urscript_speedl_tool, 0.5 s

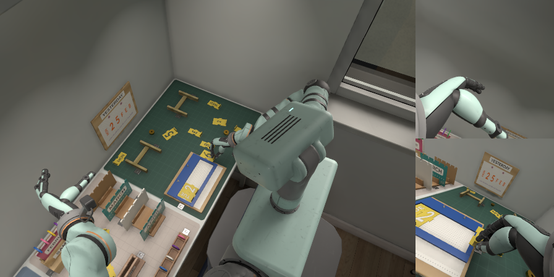R 30 1129 666, -23 94 -25, -82 -5 56, 0, tips 13 34 105, 20 45 106, 5 45 106. L -304 609 311, 1 28 96, 100 1 -2, 81, tips 13 10 103, 18 -89 104, 3 -89 105. Base. Camera 1196, 0 83 55, 100 0 0

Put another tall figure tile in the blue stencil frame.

speedl(in_tool([0.167, -0.034, 0.087, -0.05, 0.04, -0.14]), a=5) # right
rq_move(254) # right
set_thumb([0.000, 0.000, 0.000]) # right
set_index([0.000, 0.000, 0.000]) # right
set_middle([0.000, 0.000, 0.000]) # right
speedl(in_tool([-0.001, -0.001, -0.001, 0.00, 0.00, 0.00]), a=5) # left
rq_move(0) # left
set_thumb([0.000, 0.000, 0.000]) # left
set_index([0.000, 0.000, 0.000]) # left
set_middle([0.000, 0.000, 0.000]) # left
set_base([0.000, 0.000, 0.000])
